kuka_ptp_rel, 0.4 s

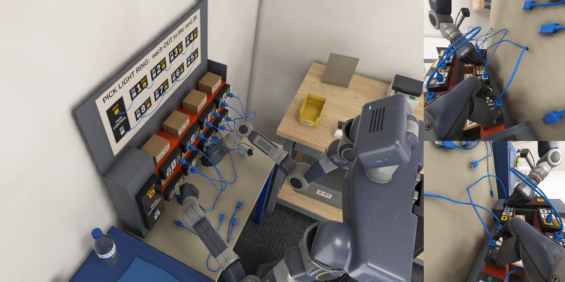R joints 2 29 10 73 44 -74 -122, 626 -151 105, 71 3 -71, -5 100 0, 2, tips 16 36 124, 16 60 125, 6 45 62, -10 43 56, -22 42 51. L joints 31 38 -58 77 57 -46 -90, 622 66 107, 71 0 -71, 0 100 0, 4, tips 16 -34 124, 16 -59 124, 7 -46 63, -10 -43 55, -22 -42 51. Torso joints 654. Base. Camera 194 637 1280, 30 -58 -76, -89 -46 1

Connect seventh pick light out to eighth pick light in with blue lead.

R: PTP_REL {A1 0.69, A2 3.07, A3 -1.31, A4 -3.51, A5 -1.37, A6 -1.34, A7 -2.80}
R: GRIP(0.0)
L: PTP_REL {A1 -0.02, A2 0.02, A3 0.01, A4 -0.06, A5 0.04, A6 0.01, A7 -0.04}
L: GRIP(0.0)
